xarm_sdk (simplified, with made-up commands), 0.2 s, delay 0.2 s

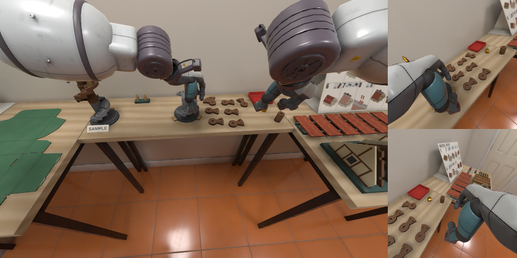R 580 -276 164, 31 6 -95, 12 -99 -2, 27, tips 24 25 133, 25 91 135, 9 55 93. L 678 -53 115, -9 -24 -97, -92 39 -1, 25, tips 24 -26 134, 25 -89 135, 9 -53 90. Base. Camera 255 -6 433, 68 -4 -73, -6 -100 0
right.set_servo_cartesian([579.6, -276.5, 163.6, -178.5, -18.4, 6.5])
right.set_gripper_position(193)
right.move_thumb(23.8, 25.4, 133.3)
right.move_index(24.5, 91.0, 135.4)
right.move_middle(8.7, 54.7, 92.6)
left.set_servo_cartesian([677.6, -52.7, 114.9, -179.6, -14.7, -113.1])
left.set_gripper_position(181)
left.move_thumb(24.0, -25.7, 134.5)
left.move_index(25.1, -89.5, 134.8)
left.move_middle(8.7, -53.4, 89.5)
base.move(0.0, 0.0, 0.0)

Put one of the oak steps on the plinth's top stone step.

right.set_servo_cartesian([577.3, -281.8, 164.9, -178.8, -18.3, 6.5])
right.set_gripper_position(194)
right.move_thumb(23.7, 25.4, 133.3)
right.move_index(24.6, 91.3, 135.3)
right.move_middle(8.8, 54.7, 92.3)
left.set_servo_cartesian([688.6, -108.0, 50.0, -178.6, -16.4, -103.6])
left.set_gripper_position(173)
left.move_thumb(24.0, -26.6, 134.1)
left.move_index(24.8, -88.8, 134.4)
left.move_middle(8.7, -53.5, 90.9)
